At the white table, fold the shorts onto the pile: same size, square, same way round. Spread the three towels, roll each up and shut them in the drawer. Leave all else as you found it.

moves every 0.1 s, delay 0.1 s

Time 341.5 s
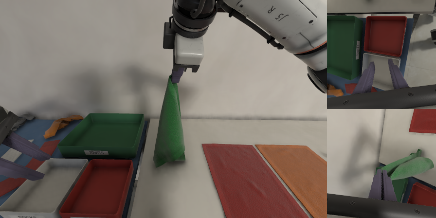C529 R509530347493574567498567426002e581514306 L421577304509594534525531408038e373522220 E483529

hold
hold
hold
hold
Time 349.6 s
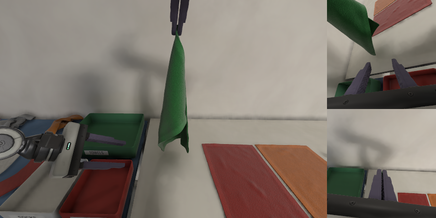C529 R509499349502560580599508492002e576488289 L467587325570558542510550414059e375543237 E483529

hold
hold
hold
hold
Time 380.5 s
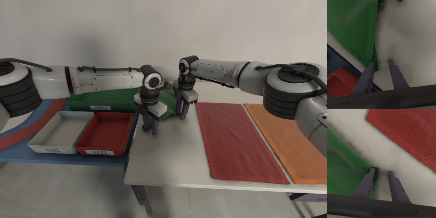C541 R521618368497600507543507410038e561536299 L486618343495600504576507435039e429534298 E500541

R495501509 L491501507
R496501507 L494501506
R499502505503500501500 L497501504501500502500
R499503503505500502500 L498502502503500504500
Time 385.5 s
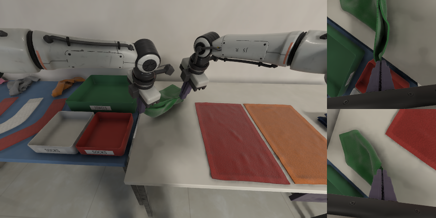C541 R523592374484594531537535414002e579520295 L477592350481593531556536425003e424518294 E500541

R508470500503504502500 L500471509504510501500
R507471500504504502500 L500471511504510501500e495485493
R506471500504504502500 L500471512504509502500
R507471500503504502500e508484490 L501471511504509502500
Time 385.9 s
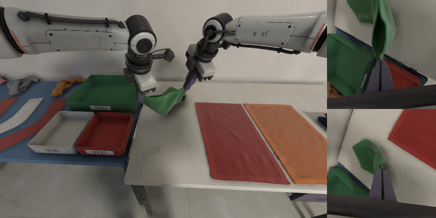C541 R526579374484591537531541414002e584514291 L477579354484591538544541420003e422512291 E500541

R506471500503504503500 L501472511504510502500
R505471500504504502500 L500471511504510501500
R505472500504505502500 L500471510504509501500
R504471500504505501500 L500471510505508501500
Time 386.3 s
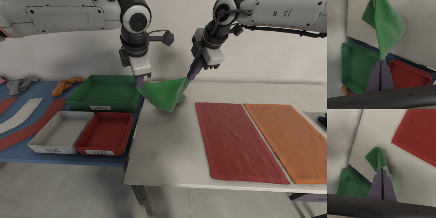C541 R529565374483588544523547415002e588506286 L477565359489588546530547417003e420507289 E500541

R504471500505504501500 L501471510506506501500
R503471501506504501500 L500472509506506501500e498488493
R504471501506505501500 L500471509506506501500
R503471501506505501500 L500471510506506501500
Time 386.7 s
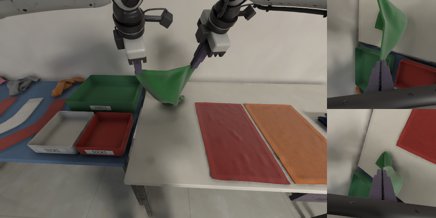C541 R530552374485584552517554418002e590501283 L477552363492584554521554419003e419502286 E500541

R503471501506505501500 L501471510507506500500
R503472502506505501500e499486490 L501472510507506501500
R503472502506504501500 L501471510506506501500
R503471501506504500500 L501471510506506501500
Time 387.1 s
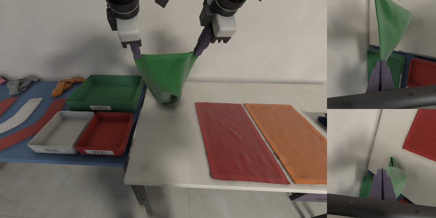C541 R531541375487579559511561421002e590497280 L477541367496579561515561422003e418500284 E500541

R503472502506505500500 L501472510506506501500
R502472502506505501500 L501471511506506501500
R502472502506505501500 L501471511507506500500e500492496
R502471502506504501500 L501472511507506500500
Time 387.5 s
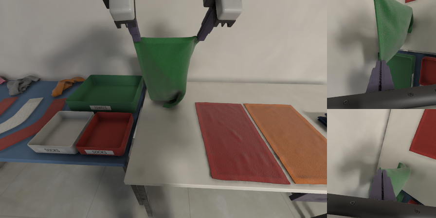C541 R533529375491574567505567426001e589492276 L478529372501574568507568427003e418498283 E500541

R502471502506504501500 L501472511506506501500
R502471503506505501500 L501471511506506501500
R501473503506505501500 L502472510506506501500
R500478502505504500500 L501477509505505501500
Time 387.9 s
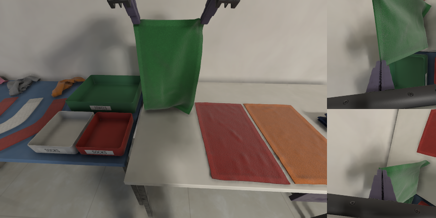C541 R533517376495568573499573432001e587488274 L478516376507567574500574433003e419496282 E500541

R500484501504503500500 L501484507504503500500
R501491501 L500492504
hold
hold
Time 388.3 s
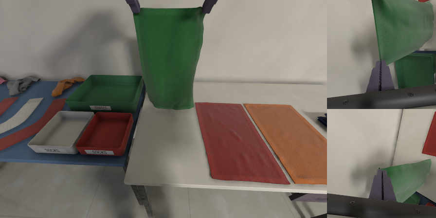C541 R533511377497564577497577436001e585486272 L478511379510564576498577436003e419496282 E500541

hold
hold
hold
R500500501
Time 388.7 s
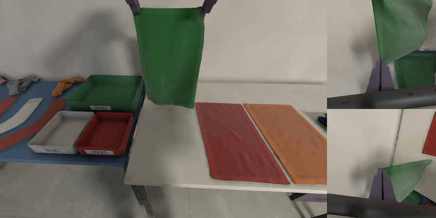C541 R533511377497564577497577436001e585486272 L478511379510564576498577436003e419496282 E500541

hold
hold
hold
hold
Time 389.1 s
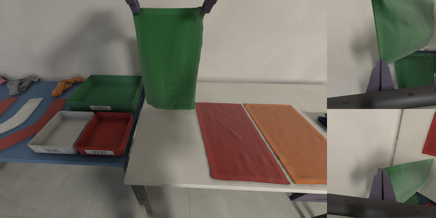C541 R533511377497564577497576436001e585486272 L478511379510564576498577436003e419496281 E500541

hold
hold
E500495
E500476
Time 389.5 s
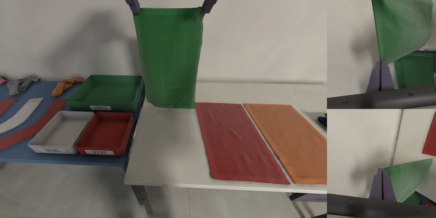C541 R533511377497564577497576436001e585486272 L478511379510564576498577436003e419496282 E500541

E500452
E500438
E500446
hold
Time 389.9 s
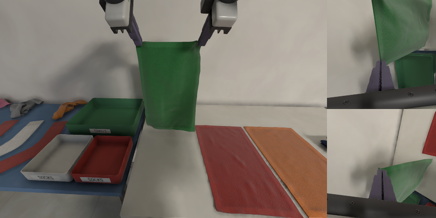C529 R533516376497564577498576436001e585492271 L478516377510564576498577436003e419501280 E500529

hold
hold
hold
hold
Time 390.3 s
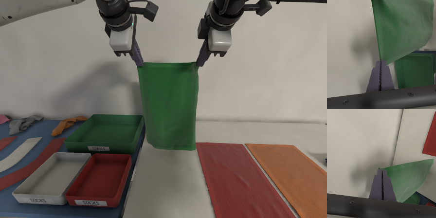C526 R533517376497564577498576436001e585493271 L478517377509564576498577436003e419502280 E500526

hold
hold
hold
hold
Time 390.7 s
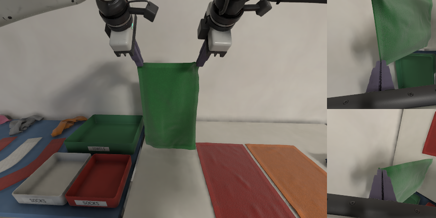C526 R533517376497564577498576436001e585493271 L478517377509564576498577436003e419502280 E500526

hold
hold
hold
hold
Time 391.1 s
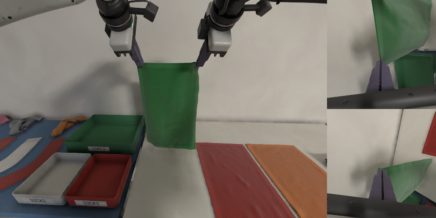C526 R533517376497564577498576436001e585493271 L478517377509564576498577436003e419502280 E500526

hold
hold
hold
hold
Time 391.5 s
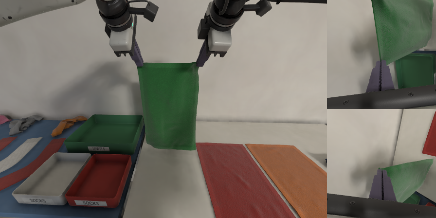C526 R533517376497564577498576436001e585493271 L478517377509564576498577436003e419502280 E500526

hold
hold
hold
hold
